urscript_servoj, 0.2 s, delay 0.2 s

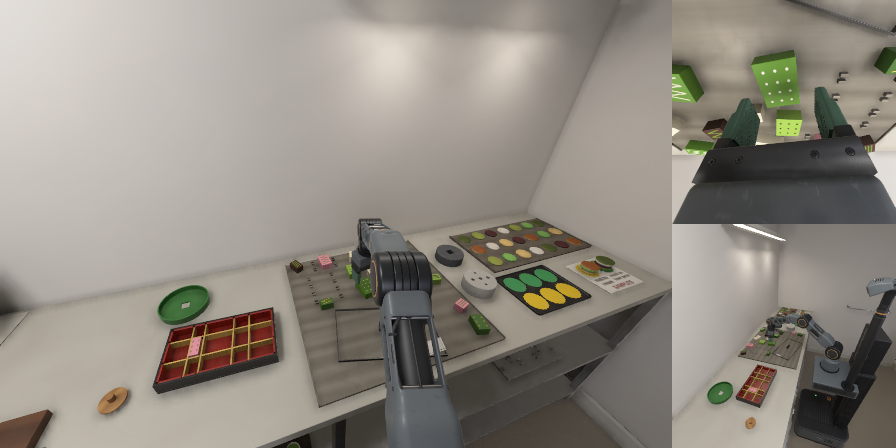R joints 17 51 62 0 67 -26, 625 -170 85, 0 0 -100, -15 99 0, 69. Torso joints 490. Base. Head -18 31. Camera 26 138 691, 81 -27 -51, -31 -95 0
servoj([0.2929, 0.8934, 1.0819, 0.0042, 1.1662, -0.4475])
rq_move(68)
set_torso([0.490])
set_base([0.000, 0.000, 0.0000])
set_head([-0.3182, 0.5396])

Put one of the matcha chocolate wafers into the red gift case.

servoj([0.3024, 0.9073, 1.0773, 0.0029, 1.1501, -0.4409])
